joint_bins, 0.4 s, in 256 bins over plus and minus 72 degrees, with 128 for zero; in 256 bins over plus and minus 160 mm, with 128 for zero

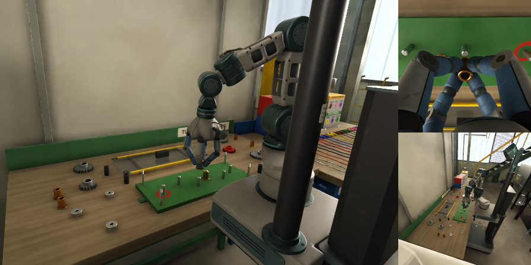R joints 43 -108 -6 135 6 49 15, 315 111 108, 7 0 -100, 71 70 5, 14, tips 0 -16 157, 17 0 157, 0 17 157, -15 0 157. Torso joints 586. Base. Camera -292 566 443, 77 -56 -30, -57 -82 6

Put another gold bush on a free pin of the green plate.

128 130 136 134 126 114 129 0 128 128 128 128 128 128 128 128 128 128 128 128 128 128 128 128
